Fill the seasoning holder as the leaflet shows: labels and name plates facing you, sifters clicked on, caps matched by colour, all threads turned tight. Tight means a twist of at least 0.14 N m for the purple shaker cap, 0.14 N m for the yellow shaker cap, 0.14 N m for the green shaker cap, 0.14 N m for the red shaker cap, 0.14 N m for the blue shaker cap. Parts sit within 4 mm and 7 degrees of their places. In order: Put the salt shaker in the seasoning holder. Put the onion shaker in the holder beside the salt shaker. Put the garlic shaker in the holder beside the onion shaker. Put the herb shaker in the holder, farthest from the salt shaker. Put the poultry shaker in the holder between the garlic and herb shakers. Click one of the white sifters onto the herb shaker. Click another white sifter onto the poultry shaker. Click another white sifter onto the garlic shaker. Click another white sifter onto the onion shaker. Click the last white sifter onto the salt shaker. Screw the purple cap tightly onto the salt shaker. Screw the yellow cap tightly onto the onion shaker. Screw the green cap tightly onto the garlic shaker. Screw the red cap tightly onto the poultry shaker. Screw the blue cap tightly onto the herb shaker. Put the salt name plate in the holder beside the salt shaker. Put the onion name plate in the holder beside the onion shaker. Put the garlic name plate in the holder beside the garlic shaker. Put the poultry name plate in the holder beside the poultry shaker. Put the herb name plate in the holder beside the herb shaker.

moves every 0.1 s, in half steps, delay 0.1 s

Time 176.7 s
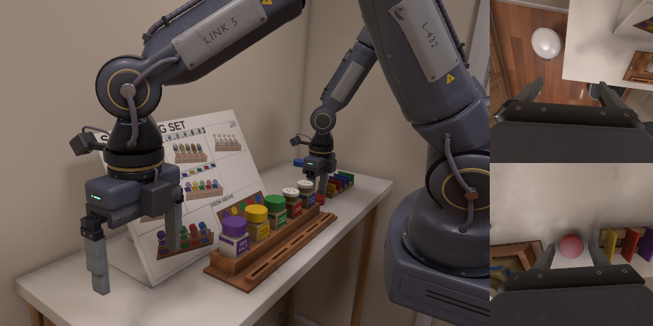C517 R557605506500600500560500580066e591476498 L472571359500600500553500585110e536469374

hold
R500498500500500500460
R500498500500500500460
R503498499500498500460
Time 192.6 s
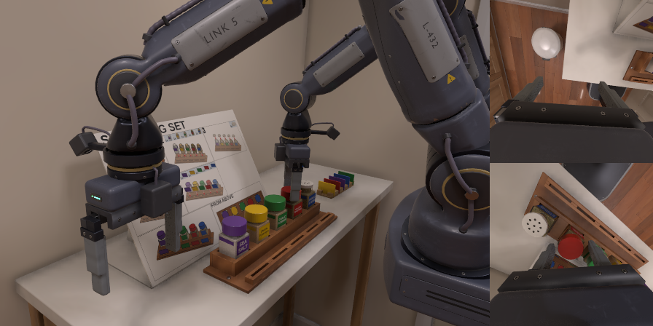C517 R533585464500600500510500401066e588475439 L472571358500600500553500585110e536469374

R506444523500498500500e521480509
R512446555500484500500e518474535
R518466586500470500500
R521488604498460499500
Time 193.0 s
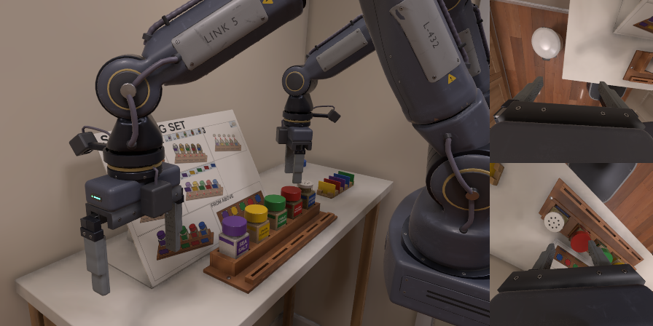C517 R535575472500600500518500402066e592471443 L472571358500600500553500585110e536469374

R521504604500454500500
R521512604500448500500
R522512602500444500500
R522512605500440500500
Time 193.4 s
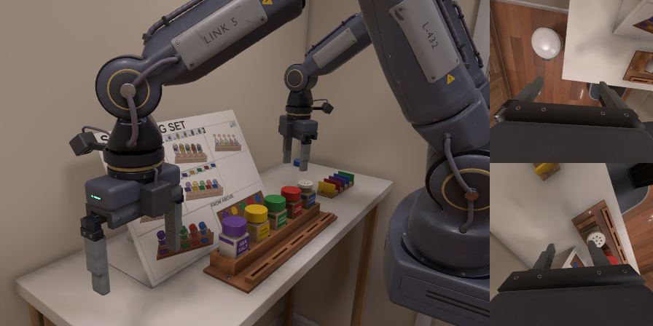C517 R539577495500600500552499415066e590469460 L472571359500600500553500585110e536469374

R522512605502436501500
R521512604502432501500
R521512607500428500500
R522512605500428500500
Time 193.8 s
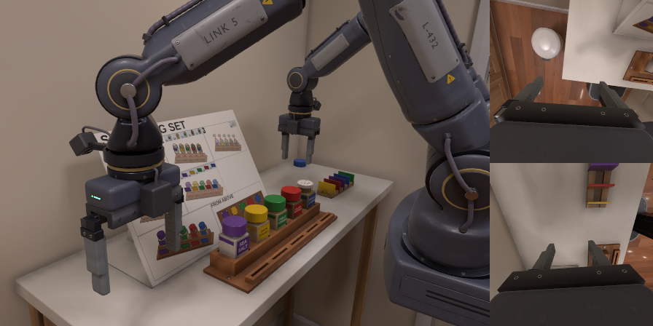C517 R543579518500600500587500450066e590470479 L472571359500600500553500585110e536469374

R522512602499430502500
R521512604500430500500
R521512604500428500500
R521512604500430500500
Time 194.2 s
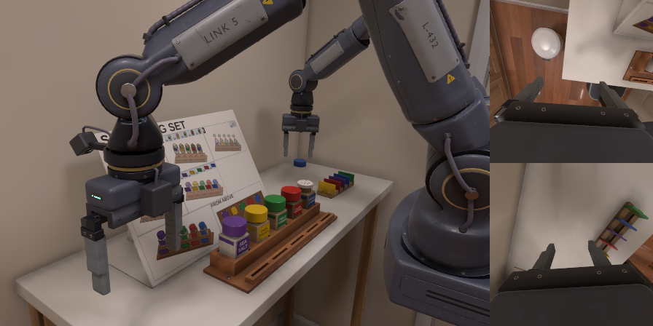C517 R547582541501600500600499502066e592475498 L472571359500600500553500585110e536469374

R521512604502434501500
R522512602501436503500
R522512602499438502500
R520512601500444500500
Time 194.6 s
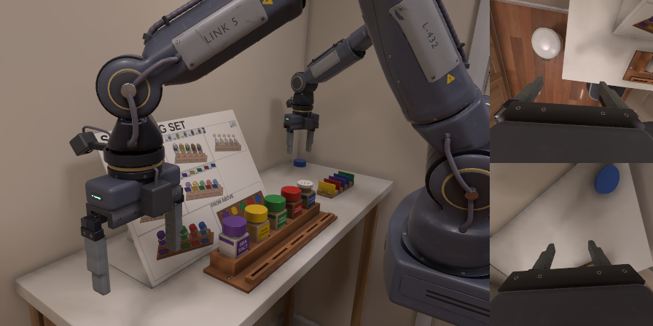C517 R551585564500600499587500549066e596483514 L472571359500600500553500585110e536469374

R519514606502448501500
R520516601502454501500
R520520597500460500500
R516530577500474500500
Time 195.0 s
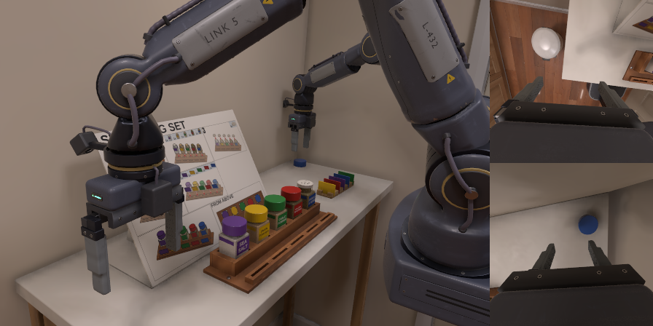C517 R555589587500600499562500578066e598497527 L472571359500600500553500585110e536469374

R511536553502488501500
R504526527
R502514508
hold
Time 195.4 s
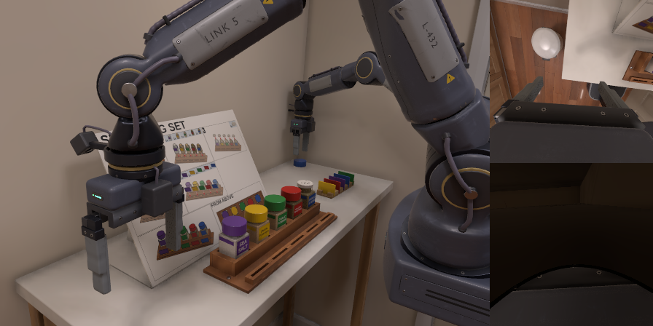C517 R557595597500600499555500583066e598512534 L472571359500600500553500585110e536469374

R501500498
hold
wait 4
R501498496
hold
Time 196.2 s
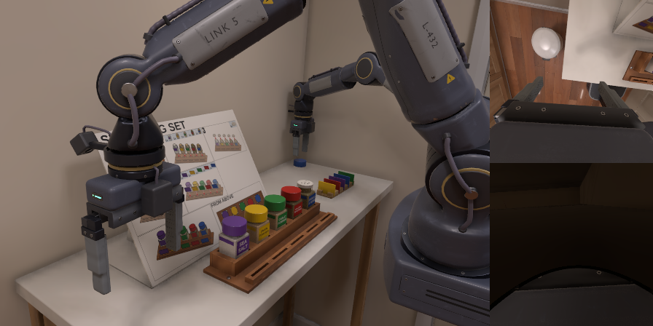C517 R557596597500600500555500583066e598512535 L472571359500600500553500585110e536469374

hold
hold
R503522495
R504542493
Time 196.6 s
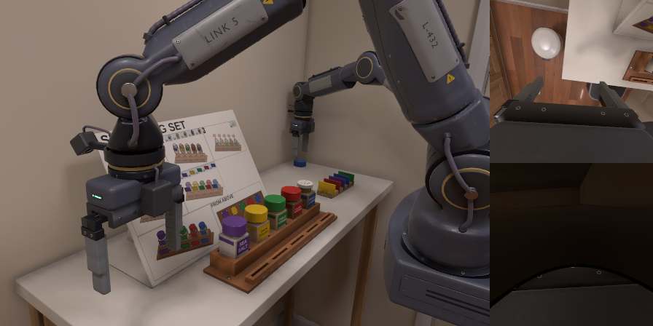C517 R557596597500600500555500583066e598512534 L472571359500600500553500585110e536469374

R502546497
R501538498
R501522498
R503506499
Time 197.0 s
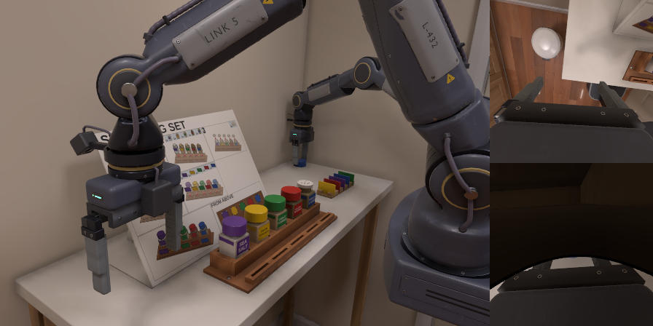C517 R557605596500600500555500583066e597516535 L472571359500600500553500585110e536469374

hold
R501500498500500500460
R501498498500500500460
R501498498500500500460
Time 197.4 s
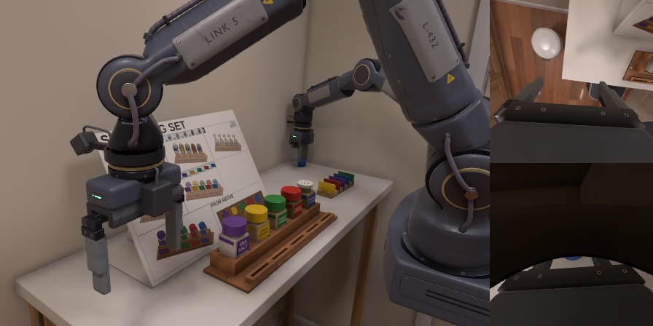C517 R557606596500600500555500583066e597517536 L472571359500600500553500585110e536469374

hold
hold
R504498498500500500460
R504498498500500500490
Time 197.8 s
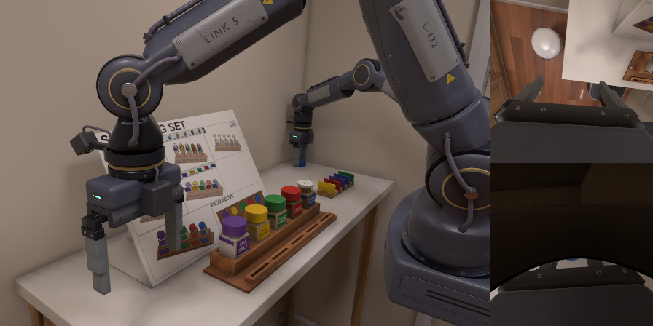C517 R557606596500600500555500583048e597517535 L472571359500600500553500585110e536469374

R501498498500500500490
R500498500500500500490
hold
hold
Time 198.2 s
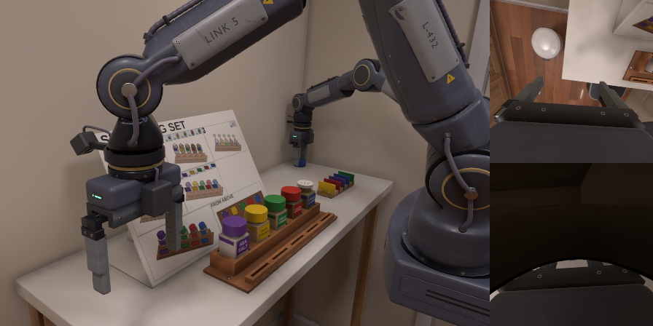C517 R557606596500600500555500583047e597517535 L472571359500600500553500585110e536469374

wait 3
R500476478
R498452456502496501500
R494444432502478501500
R494454415500460500500
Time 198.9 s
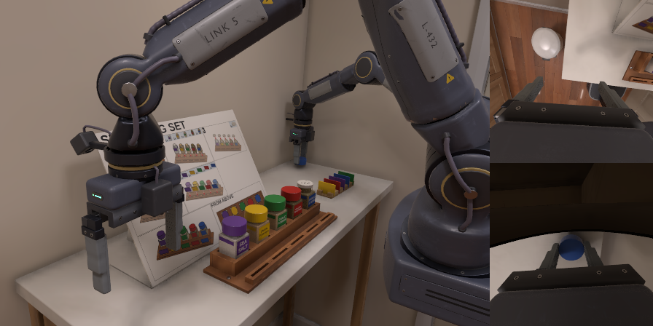C517 R556601592500600500554500584047e597509533 L472571359500600500553500585110e536469374

R491462401498442499500
R490466398498430499500
R492472399498422499500
R491476401500418500500
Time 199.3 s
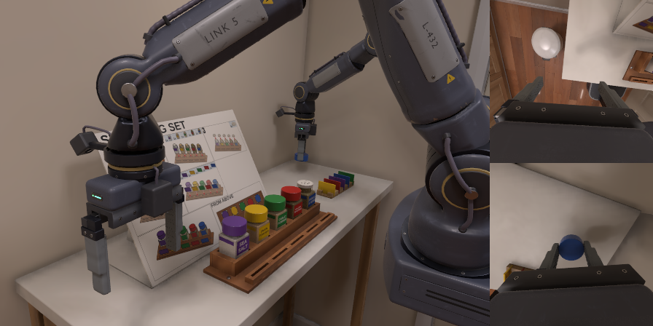C517 R554593571500600500516500599047e601491524 L472571359500600500553500585110e536469374

R491476401500412500500
R492478406498412499500
R491480408498410499500
R491482411500412500500e513474477
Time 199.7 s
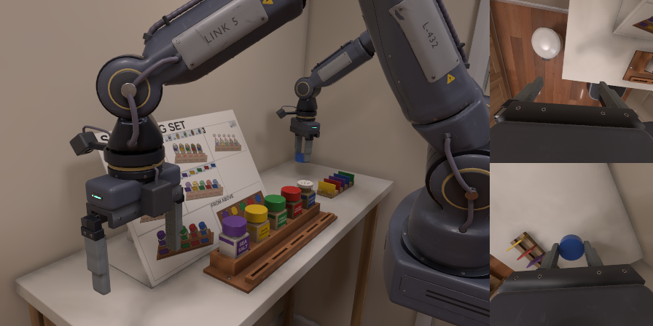C517 R552588550500600500453500588047e605481518 L472571359500600500553500585110e536469374

R493480412500412500500e510476478
R492480409498410499500
R494482410497412501500
R492482409499414502500
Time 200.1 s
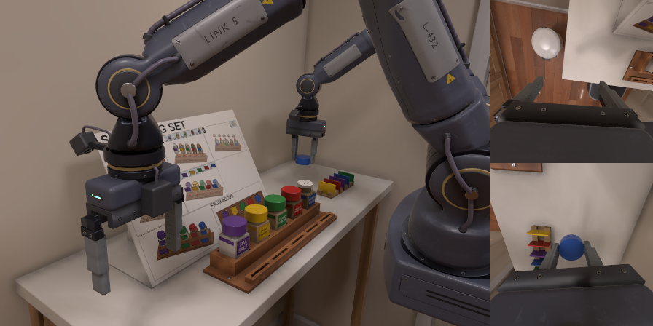C517 R550584530500600500408500538047e608476514 L472571359500600500553500585110e536469374

R492480406500412500500
R491480404500412500500
R490480398498416499500
R492482399498424499500
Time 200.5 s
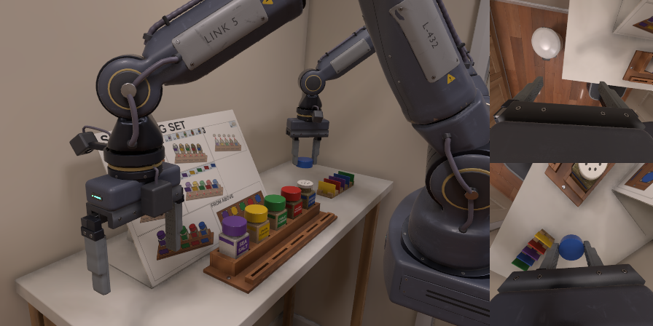C517 R547580510500600500404500472047e609473510 L472571359500600500553500585110e536469374

R491484396500430500500
R492486399499440502500
R494496415499460502500
R497506436498480499500
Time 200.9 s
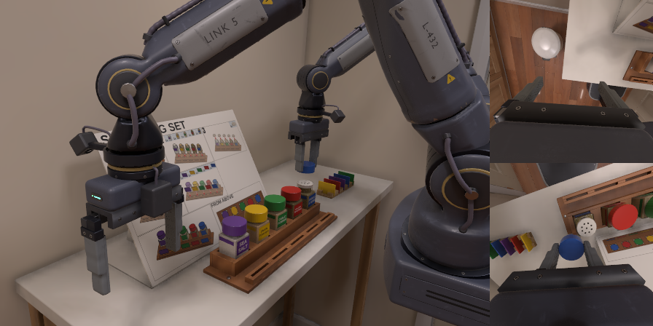C517 R545576488500600500431500428047e606472506 L472571359500600500553500585110e536469374

R499512466498494499500
R499512490
R503510499
R503504502
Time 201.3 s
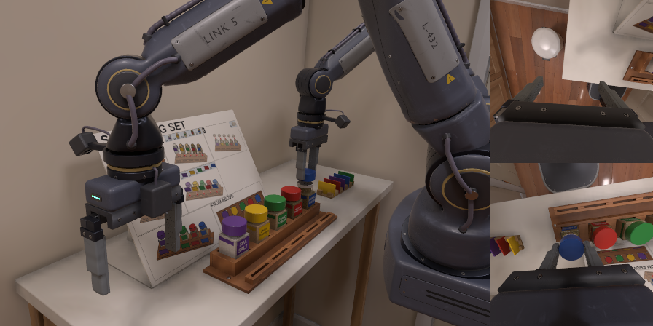C517 R544579479500600500438500421047e601473504 L472571359500600500553500585110e536469374

hold
R502500501
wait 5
R503498502
hold
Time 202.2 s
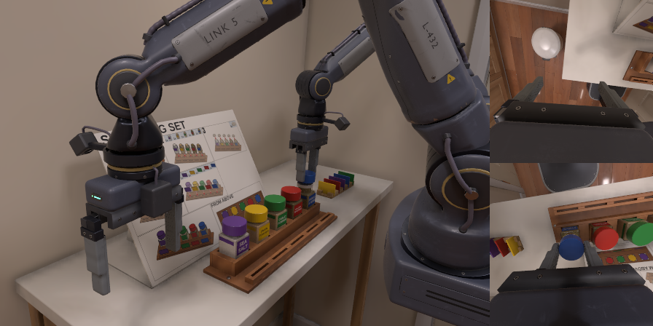C517 R544579479500600500438500422047e601473504 L472571359500600500553500585110e536469374

hold
hold
R503502499
R502504501
R502506501
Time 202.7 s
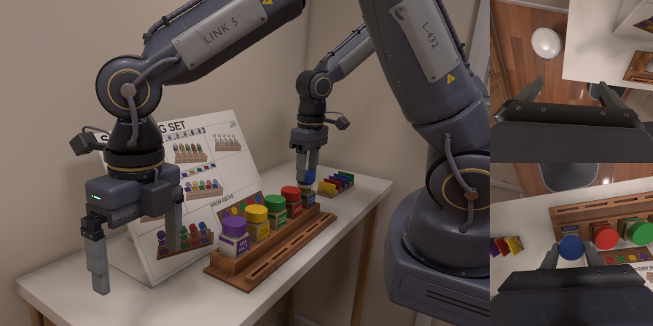C517 R544580479500600500438500422047e601473505 L472571359500600500553500585110e536469374

R503508502
R504510501
R503512499
R503512499
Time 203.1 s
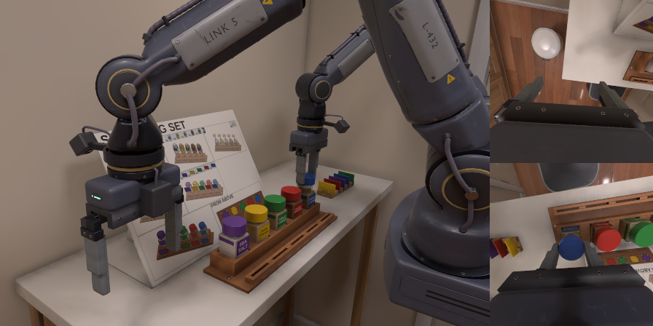C517 R544581479500600500438500422047e600474505 L472571359500600500553500585110e536469374

R503510499
R502510501
R502510501
R503498499
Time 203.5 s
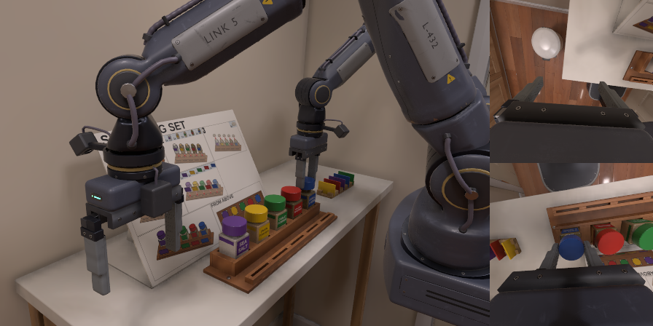C517 R544584479500600500438500422047e598475505 L472571359500600500553500585110e536469374

hold
hold
hold
hold
hold
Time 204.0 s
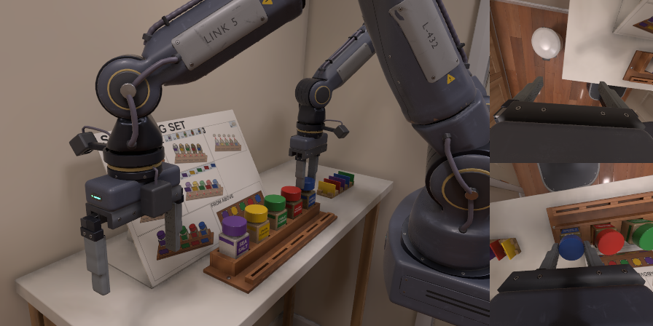C517 R544584479500600500438500422047e598475505 L472571359500600500553500585110e536469374

R502500501500542500500
R502500501500586500500
R503500502500600500500
R503500502500604500500
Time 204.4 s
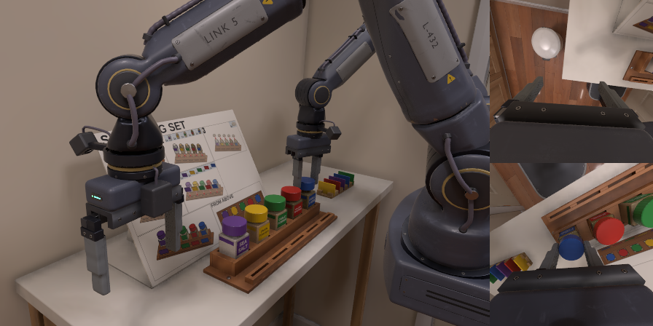C517 R544584479500600500412500453047e598474502 L472571359500600500553500585110e536469374

R504500501500604500500
R503500499501602498500
R503500499501600498500
R504500501500604500500
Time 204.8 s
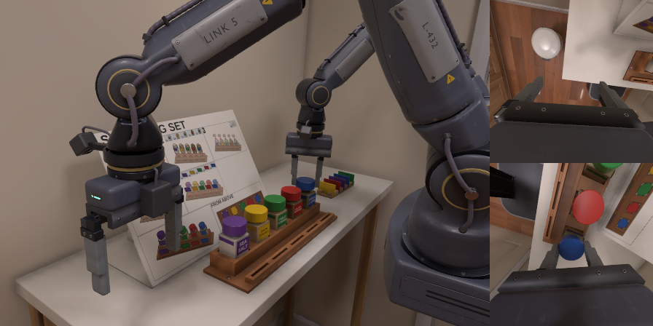C517 R544584479500600500404500528047e598470495 L472571359500600500553500585110e536469374

R504498501500604500500
R504500501500604500500
R504500501501604498500
R504500501499600497500
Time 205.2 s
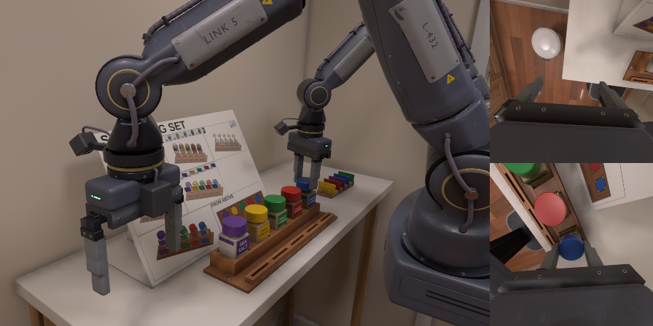C517 R544584479499600500452500588047e597468488 L472571359500600500553500585110e536469374

R504500501498602499500
R504498501500604500500
R506498499500602500500e493496452
R504500498500604500500
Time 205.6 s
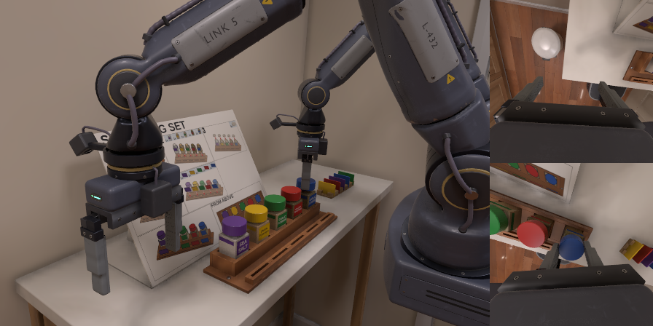C517 R544584479500600500528500596047e596467480 L472571359500600500553500585110e536469374

R503500499500602500500
R503500499498604499500
R503500499498604499500
R503500499500604500500
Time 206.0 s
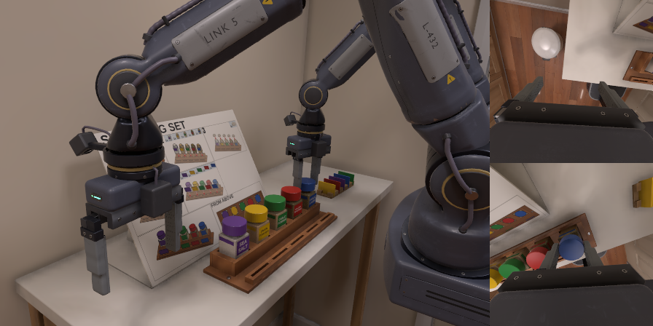C517 R544585479500600500587500549047e594466470 L472571359500600500553500585110e536469374

R504500501500602500500
R504500501500602500500
R504500501501604498500
R503500499501602498500
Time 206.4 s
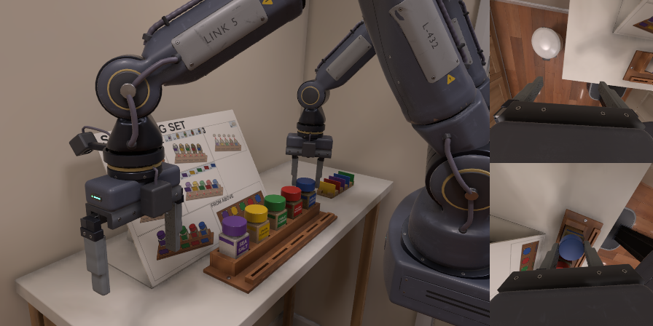C517 R544585479500600500596500474047e593467461 L472571359500600500553500585110e536469374

R504498501500602500500
R504498501500602500500
R504500501500604500500
R503500499501602498500
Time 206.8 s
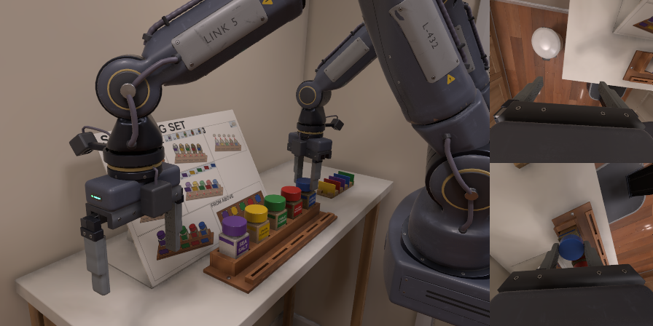C517 R544585479500600500549500413047e591470450 L472571359500600500553500585110e536469374

R503498499498602499500
R502498501500594500500
R503500502500558500500
R503500499500520500500
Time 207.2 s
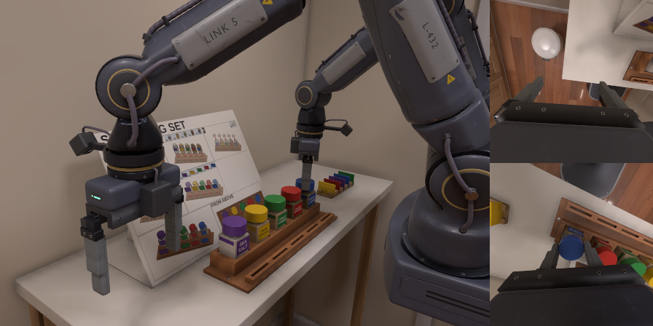C517 R544585479500600500481500402047e589475440 L472571359500600500553500585110e536469374

hold
hold
R503498499498500499510
hold
